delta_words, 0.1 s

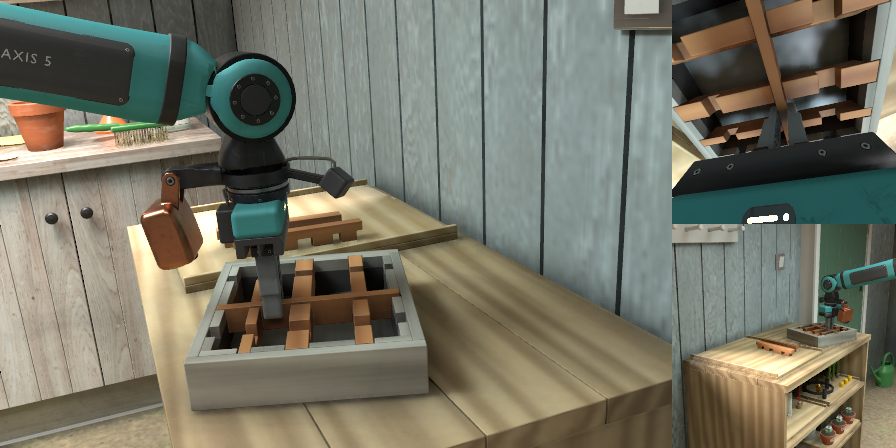R -91 294 670, 1 100 0, 2 0 -100, 11. Camera 348, -2 30 95, 100 8 0

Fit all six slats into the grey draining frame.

R right 1 down 6 tipaway 0 close 10
